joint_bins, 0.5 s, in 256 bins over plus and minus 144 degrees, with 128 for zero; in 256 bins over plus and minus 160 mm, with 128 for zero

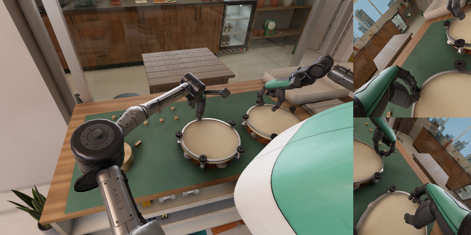R joints 117 66 -81 99 90 -68 8, 630 -269 122, -1 0 -100, 90 43 -1, 36, tips 15 21 124, 24 73 126, 7 72 125, -10 40 66, -22 39 60. L joints 125 24 -101 81 85 -56 35, 685 -2 80, -1 0 -100, -89 45 0, 19, tips 19 -29 124, 24 -64 126, 6 -63 126, -10 -40 60, -21 -40 54. Torso joints 112. Base. Camera 112 214 569, 75 -16 -64, -22 -98 -1

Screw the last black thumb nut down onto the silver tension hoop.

128 128 128 128 128 128 128 96 128 128 128 128 128 128 128 128 128 128 128 128 128 128 128 129 128 129 127 129 126 127 97 127 135 128 128 120 128 128 120 128 128 127 130 129 129 130 128 128 128 128
